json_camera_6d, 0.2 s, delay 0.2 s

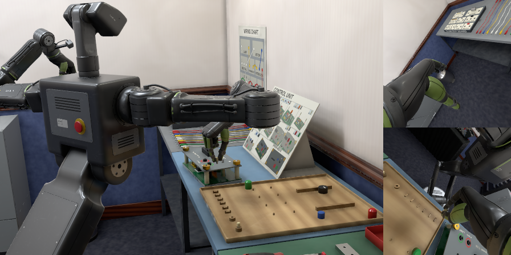R 80 94 1394, 4 97 24, -93 13 -36, 0, tips 15 37 125, 16 56 126, 7 45 62, -10 43 56, -22 42 51. L -522 -187 1862, 5 97 24, -31 25 -92, 96, tips 15 12 123, 21 -106 124, 4 -106 125, -13 -107 122, -28 -104 102. Base. Camera 579, -5 -97 -25
{"right": {"position": [0.080, 0.094, 1.394], "rotation": [0.376, 0.208, -0.903, -0.926, 0.129, -0.356], "gripper": 0.000, "thumb": [0.015, 0.037, 0.125], "index": [0.016, 0.056, 0.126], "middle": [0.007, 0.045, 0.062], "ring": [-0.010, 0.043, 0.056], "little": [-0.022, 0.042, 0.051]}, "left": {"position": [-0.522, -0.187, 1.862], "rotation": [0.950, 0.033, -0.312, -0.310, 0.246, -0.918], "gripper": 0.096, "thumb": [0.015, 0.012, 0.123], "index": [0.021, -0.106, 0.124], "middle": [0.004, -0.106, 0.125], "ring": [-0.013, -0.107, 0.122], "little": [-0.028, -0.104, 0.102]}, "base": [0.000, 0.000, 0.000]}

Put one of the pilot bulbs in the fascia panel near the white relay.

{"right": {"position": [0.062, 0.066, 1.488], "rotation": [0.341, 0.221, -0.914, -0.939, 0.122, -0.321], "gripper": 0.000, "thumb": [0.016, 0.047, 0.122], "index": [0.018, 0.046, 0.122], "middle": [0.007, 0.045, 0.062], "ring": [-0.010, 0.044, 0.056], "little": [-0.022, 0.042, 0.051]}, "left": {"position": [-0.522, -0.186, 1.863], "rotation": [0.949, 0.033, -0.312, -0.310, 0.245, -0.918], "gripper": 0.096, "thumb": [0.015, 0.012, 0.123], "index": [0.021, -0.106, 0.124], "middle": [0.004, -0.106, 0.125], "ring": [-0.013, -0.107, 0.122], "little": [-0.028, -0.104, 0.102]}, "base": [0.000, 0.000, 0.000]}
